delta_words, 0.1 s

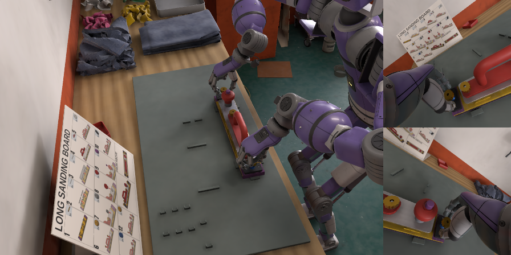R 66 851 1072, 0 100 0, -100 0 4, 33, tips 15 23 124, 24 71 125, 6 71 126, -10 40 64. L 131 849 713, 0 100 1, 95 0 30, 33, tips 15 -23 124, 24 -70 125, 6 -71 126, -10 -40 65. Base. Camera 915, -5 70 72, 100 7 0

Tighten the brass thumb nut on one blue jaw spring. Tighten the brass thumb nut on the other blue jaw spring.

R left 1 away 2 ccw 26 open 1t500500500i500501500m500500500r500500501 L away 1 ccw 26 open 1t500500500i500500500m500500500r500500501 B500500500
